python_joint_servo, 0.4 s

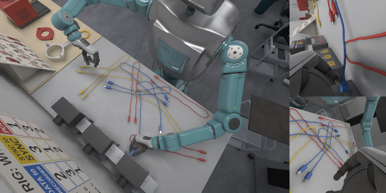R joints 87 75 -66 105 123 -74 -91, 484 -299 178, 37 13 -92, -34 94 0, 14, tips 15 26 125, 16 67 125, 6 43 74. L joints 62 39 -58 85 75 -30 -84, 679 152 39, 80 -4 -61, 5 100 1, 7, tips 16 -31 123, 16 -61 125, 7 -45 63. Torso joints 192. Base. Camera 659 174 809, -31 -20 -93, -62 78 4
right.servo_j([1.524, 1.312, -1.154, 1.831, 2.145, -1.285, -1.595])
right.gripper.move(0.014)
right.move_thumb(0.015, 0.026, 0.125)
right.move_index(0.016, 0.067, 0.125)
right.move_middle(0.006, 0.043, 0.074)
left.servo_j([1.085, 0.681, -1.013, 1.484, 1.309, -0.531, -1.471])
left.gripper.move(0.007)
left.move_thumb(0.016, -0.031, 0.123)
left.move_index(0.016, -0.061, 0.125)
left.move_middle(0.007, -0.045, 0.063)
torso.move(0.192)
base.move(0.000, 0.000, 0.000)

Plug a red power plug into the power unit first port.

right.servo_j([1.549, 1.280, -1.161, 1.724, 2.149, -1.416, -1.599])
right.move_index(0.015, 0.067, 0.125)
right.move_middle(0.006, 0.044, 0.074)
left.servo_j([1.000, 0.784, -0.926, 1.784, 0.815, -0.644, -0.888])
left.gripper.move(0.012)
left.move_thumb(0.015, -0.028, 0.124)
left.move_index(0.016, -0.066, 0.125)
left.move_middle(0.007, -0.044, 0.071)
torso.move(0.194)
